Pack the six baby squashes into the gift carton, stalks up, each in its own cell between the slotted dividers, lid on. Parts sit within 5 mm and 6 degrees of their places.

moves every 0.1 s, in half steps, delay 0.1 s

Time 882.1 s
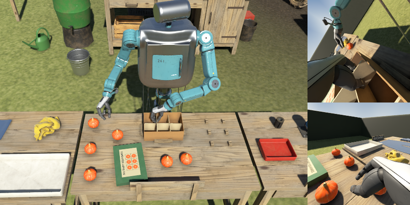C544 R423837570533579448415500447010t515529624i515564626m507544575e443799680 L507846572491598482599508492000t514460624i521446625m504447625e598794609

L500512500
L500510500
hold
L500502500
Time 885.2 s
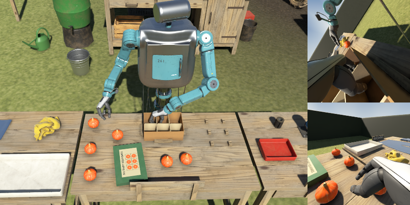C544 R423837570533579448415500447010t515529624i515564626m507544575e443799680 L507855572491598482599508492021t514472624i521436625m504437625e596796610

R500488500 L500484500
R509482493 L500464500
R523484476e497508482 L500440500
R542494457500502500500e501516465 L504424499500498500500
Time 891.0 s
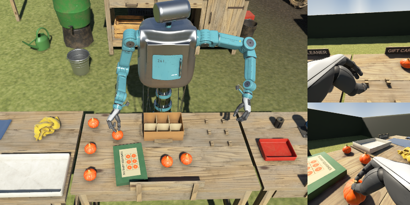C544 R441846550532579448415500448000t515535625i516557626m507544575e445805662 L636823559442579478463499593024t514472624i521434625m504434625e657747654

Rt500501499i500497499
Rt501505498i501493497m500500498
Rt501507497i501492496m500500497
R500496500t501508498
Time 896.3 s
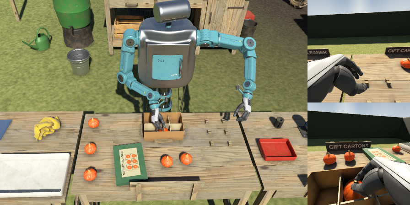C544 R517845554555578471452500412004t516533624i516558626m507545565e451808643 L636823559442579478463499593024t514472624i521434625m504434625e657748654

Ri501502500
Ri501502500
Ri501502500
Ri501502500
Ri501502500
Ri501502500
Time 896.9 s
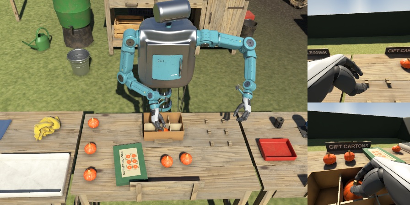C544 R517845555555578471452500412011t514528625i517562626m507545565e451808643 L636823559442579478463499593024t514472624i521434625m504434625e657748654

R498496500t501501500i498503500m500500506
R498484500
R494466503m499500506
R486448504500502500500
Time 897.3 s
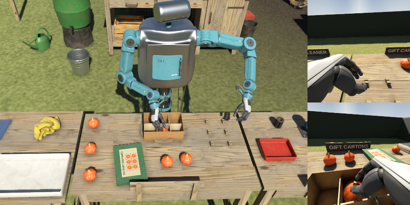C544 R517842555555578471452500412012t515528625i516565626m507545570e451808643 L636823559442579478463499593024t514472624i521434625m504434625e657748654

R471444506500506500500m500500502
R447452510500512502500m500500502e470496515
R421468516500520502500e460492528
R402484519500524500500e454488543
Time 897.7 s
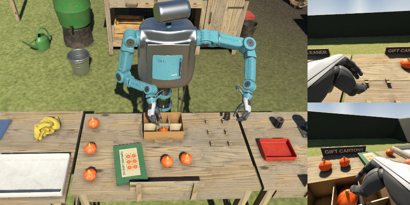C544 R508832556552579467447500415011t515529625i516565626m506545572e447807644 L636823559442579478463499593024t514472624i521434625m504434625e657748654

R392496520500528500500m500499501e451484552
R390500523500528500500e453482552
R390500523498528500500m500499501e455478551
R390498525498530502500e457476551
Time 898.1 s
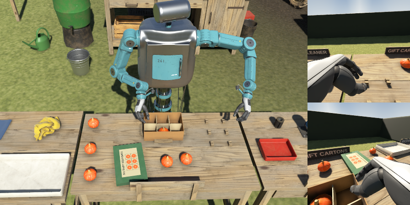C544 R486831560545579458432500427011t515529625i516565626m506544574e437804654 L636823559442579478463499593024t514472624i521434625m504434625e657748654

R389498527500530502500
R391500527500528500500
R391500528500528500500
R391498530500530502500e468466545
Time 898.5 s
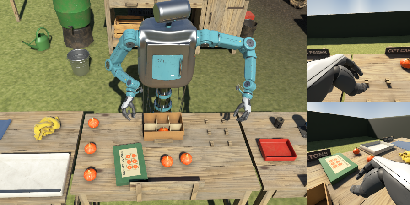C544 R462830565536578449418500442011t515529625i516565626m506543574e428798665 L636823559442579478463499593024t514472624i521434625m504434625e657748654

R391498530500530502500e470464541
R394500532500528500500e474464540
R394500534500528500500e480466541
R392500534500530502500e484468539
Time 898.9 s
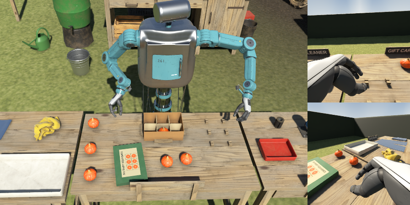C544 R439830571525578443408500460011t515529625i516565626m506543574e421791674 L636823559442579478463499593024t514472624i521434625m504434625e657748654

R392502536500530502500e489470534
R396510536500530502500e493474533
R398518536500528502500
R402526535500528500500
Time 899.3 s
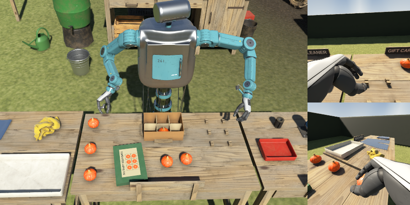C544 R414832579510579439402499482011t515529625i516565626m506543574e418783683 L636823559442579478463499593024t514472624i521434625m504434625e657748654

R416528533500524500500
R435524526500520502500e503498508
R458516516500514502500e498500500
R481506505e500502498
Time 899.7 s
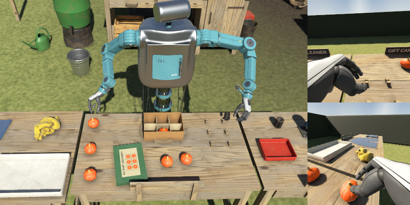C544 R400836584502579438400499496011t515529625i516565626m506543574e419782685 L636823559442579478463499593024t514472624i521434625m504434625e657748654

R494502501
hold
hold
hold
R501508492
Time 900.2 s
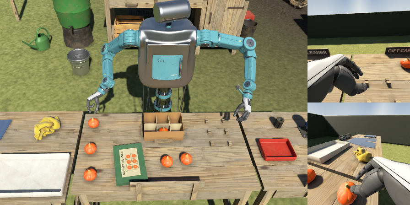C544 R398837584501579438400499497011t515529625i516565626m506543574e419782685 L636823559442579478463499593024t514472624i521434625m504434625e657747654

R499518482
R500530470502500498500
R499538464
R497534468
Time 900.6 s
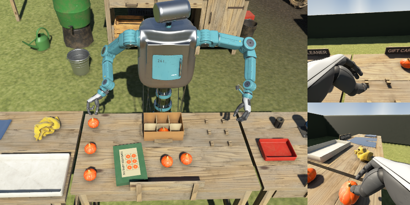C544 R398840581501579438400500497011t515529625i516565626m506543574e420785682 L636823559442579478463499593024t514472624i521434625m504434625e657747654

R499524478
R500512490
hold
hold
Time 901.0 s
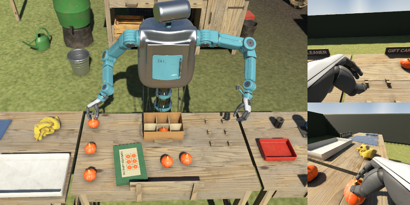C544 R398846576502579439400500497011t515529625i516565626m506543574e421789676 L636823559442579478463499593024t514472624i521434625m504434625e657747654

hold
Rt500507500i500494500
R498500500
Ri500493500
Rt500506499i501493499
Rt500506500i501493500
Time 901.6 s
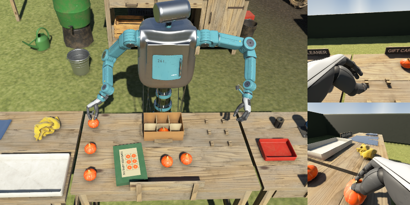C544 R398846576502579439400500497002t515535625i516560626m506543574e421789676 L636823559442579478463499593024t514472624i521434625m504434625e657747654

Rt500501500i501494500
Rt500504498i500496498
Rt501507497i501493497m500500497
R500502500t501509497
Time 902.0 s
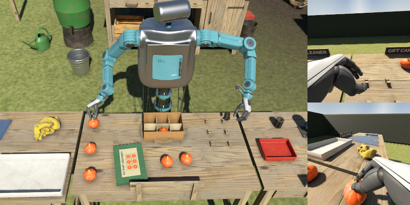C544 R398846576502579439400500497000t515535625i516556627m506543574e421789676 L636823559442579478463499593024t514472624i521434625m504434625e657747654

Rt501510498i502492498m500500497
Rm500500497
Ri501491497m500500497
hold
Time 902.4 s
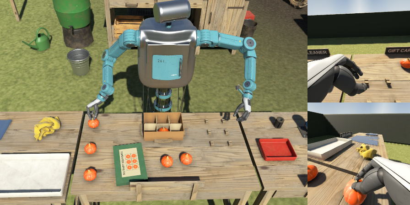C544 R398846576502579439400500497000t515537625i517556626m506544570e421789676 L636823559442579478463499593024t514472624i521434625m504434625e657748654

Rm500500497
hold
R500500500
R500492500m500501498
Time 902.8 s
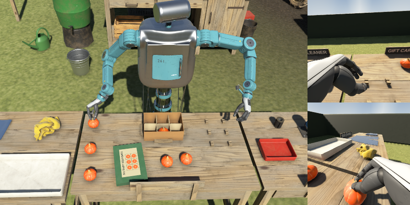C544 R398846576502579439400500497000t515536625i516556626m506544567e421789676 L636823559442579478463499593024t514472624i521434625m504434625e657747654

R500482500e488488502
R500462500e481482505
R500446500e479478507
R500434500e477476508
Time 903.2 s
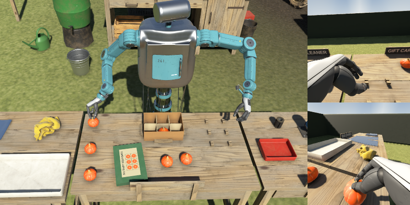C544 R398842576502579439400500497000t515536625i516556626m506545565e419787677 L636823559442579478463499593024t514472624i521434625m504434625e657748654

R500428500e477474508
R502426498e476476504
R503430493500498500500e475478498
R511438478500492500500e471482484
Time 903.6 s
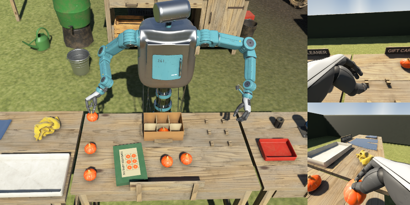C544 R398828576502579439400500497000t515536625i516556626m506545565e414782678 L636823559442579478463499593024t514472624i521434625m504434625e657748654

R520448461500486500500e469486468
R537464438500478500500e470496450
R553480423500472500500e474502435
R569494421500468500500e481508430
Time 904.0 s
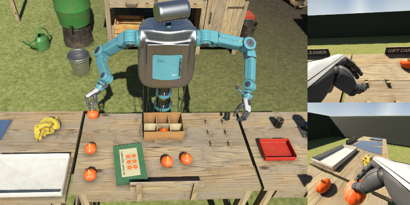C544 R404817566509579440401500485000t515536625i516556626m506545565e407780668 L636823559442579478463499593024t514472624i521434625m504434625e657747654

R580498425498468498500e490512431
R591502436500466498500e499516437
R597502447500466500500e506520443
R603502458500466500500e513522452
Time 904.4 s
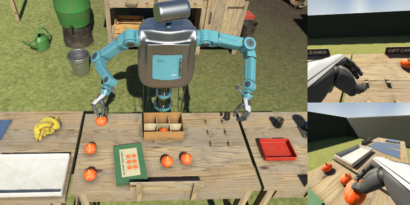C544 R420817553521579443406500466000t515536625i516556626m506545565e406782658 L636823559442579478463499593024t514472624i521434625m504434625e657747654

R607502470500468498500e516522457
R610500479498466498500e519522465
R612502489498466498500e522522470
R611502499500466500500e524522474
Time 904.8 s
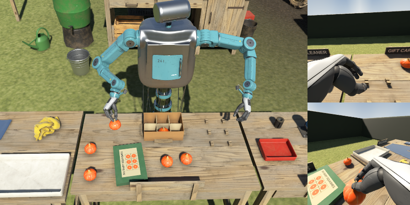C544 R442817547534579449417500445000t515536625i516556626m506545565e409787648 L636823559443579478463499593024t514472624i521434625m504434625e657747654

R610502508500466500500e525520476
R611502514500466498500e525520480
R610500520500468498500e528520482
R609502526500468500500e530520481
